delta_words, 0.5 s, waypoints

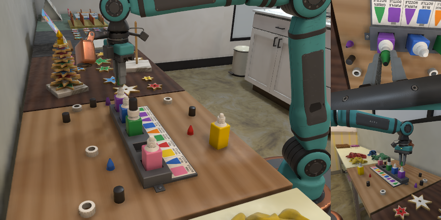R -141 316 857, 0 100 0, 60 0 -80, 18. Base. Camera 454, 1 44 90, 100 -2 0

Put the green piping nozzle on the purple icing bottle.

R down 10 tipaway 0 close 3
